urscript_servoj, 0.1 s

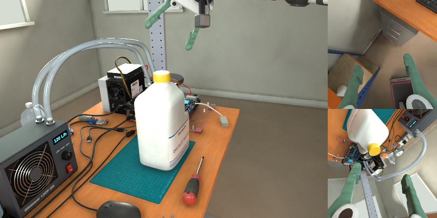R joints 7 92 111 51 -92 133, 410 -599 382, 30 -62 -73, 83 -21 52, 100. L joints 45 25 86 -157 104 17, 581 210 239, 44 0 -90, 10 -99 5, 100. Torso joints 770. Camera 652 -16 470, -31 -85 -42, -93 37 -5
servoj([0.1207, 1.6058, 1.9430, 0.8924, -1.6127, 2.3296]) # right
rq_move(0) # right
servoj([0.7886, 0.4327, 1.5053, -2.7336, 1.8190, 0.3025]) # left
rq_move(0) # left
set_torso([0.770])

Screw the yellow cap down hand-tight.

halt
